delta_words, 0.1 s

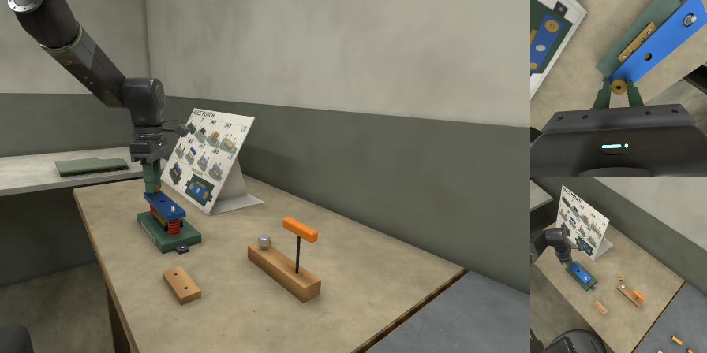R -277 242 734, 0 100 0, -7 0 -100, 28. Base. Camera 342, 1 28 96, 100 -2 0

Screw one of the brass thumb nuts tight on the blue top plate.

R right 0 cw 29 close 28 B500500500
